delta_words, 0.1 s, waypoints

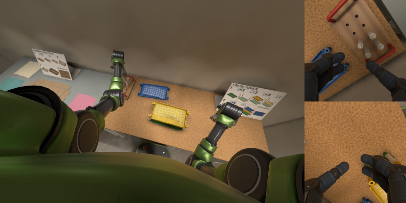R 454 707 244, 0 100 0, -74 0 -67, 21, tips 0 -20 145, 12 18 146, -12 18 147. L -273 733 677, 4 100 -7, -50 8 86, 37, tips 0 28 146, 12 -26 147, -12 -26 146. Base. Camera 961, 0 89 46, 100 0 0

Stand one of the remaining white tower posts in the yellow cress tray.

R right 1 open 1t500500500i500500500m500501500 L left 4 up 1 away 6 ccw 1 open 1t500500500i500499500m500499501 B500499500
